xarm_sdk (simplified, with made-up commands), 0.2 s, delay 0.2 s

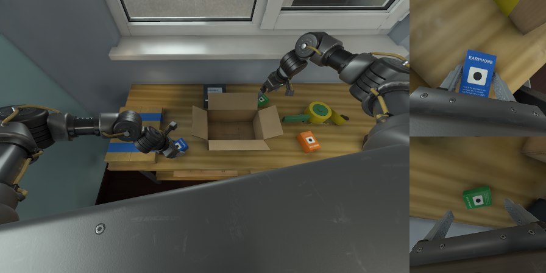R 600 -433 89, 20 6 -98, -30 95 0, 110. L 419 56 20, 18 -37 -91, -90 -43 0, 63. Base. Camera 113 -13 691, 45 -9 -89, -19 -98 0
right.set_servo_cartesian([599.5, -433.3, 89.4, -179.8, 12.0, -162.4])
right.set_gripper_position(850)
left.set_servo_cartesian([418.8, 56.4, 20.5, 180.0, -24.3, -64.3])
left.set_gripper_position(490)
base.move(0.0, 0.0, 0.0)

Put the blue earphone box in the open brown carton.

right.set_servo_cartesian([599.6, -433.2, 89.3, -179.8, 12.0, -162.4])
left.set_servo_cartesian([417.6, 58.8, 25.4, 180.0, -24.3, -64.4])
left.set_gripper_position(402)
